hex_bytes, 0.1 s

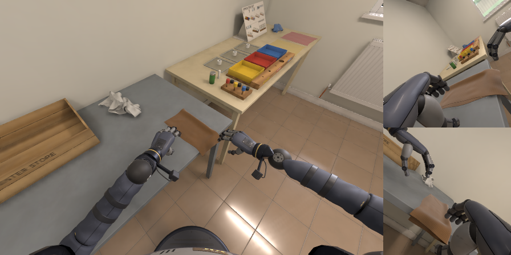R 154 577 376, -42 82 38, -61 -57 56, 58, tips 15 11 125, 21 83 125, 4 84 125, -13 84 121, -28 86 109. L -71 536 364, 20 83 51, -31 55 -77, 58, tips 15 -10 124, 21 -83 125, 4 -83 125, -13 -84 122, -28 -86 109. Base. Head 0 50. Camera 624, 0 77 64, 100 0 0

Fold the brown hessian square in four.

7B27E380A80182E7C765F80080080080080080080080080080080080080080080087C8277F88027E67D263B800800800800800800800800800800800800800800800800800800800800
